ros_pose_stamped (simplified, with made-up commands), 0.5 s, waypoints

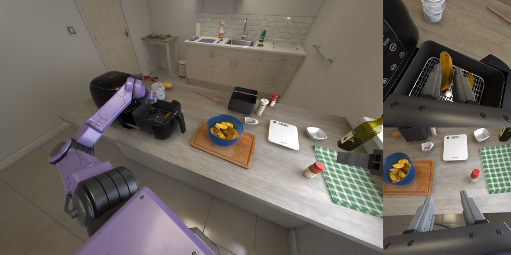R 481 -167 371, 60 24 -76, 37 -93 0, 50. L 482 646 203, 57 34 -75, 50 -86 0, 25. Base. Head 38 46. Camera 113 50 645, 54 43 -72, 62 -78 0
right_pose: {position: {x: 0.4805, y: -0.1669, z: 0.3706}, orientation: {x: -0.922, y: -0.178, z: -0.337, w: 0.066}}
right_gripper: {position: 0.0499}
left_pose: {position: {x: 0.4820, y: 0.6464, z: 0.2034}, orientation: {x: -0.902, y: -0.243, z: -0.344, w: 0.094}}
left_gripper: {position: 0.0246}
base: {forward: 0.0000, left: 0.0000, turn_left: 0.000}
head: {pan: 0.669, tilt: 0.803}

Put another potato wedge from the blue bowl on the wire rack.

right_pose: {position: {x: 0.4808, y: -0.1671, z: 0.3705}, orientation: {x: -0.922, y: -0.178, z: -0.337, w: 0.066}}
left_pose: {position: {x: 0.4790, y: 0.6616, z: 0.1263}, orientation: {x: -0.901, y: -0.244, z: -0.345, w: 0.096}}
left_gripper: {position: 0.0220}
head: {pan: 0.668, tilt: 0.803}
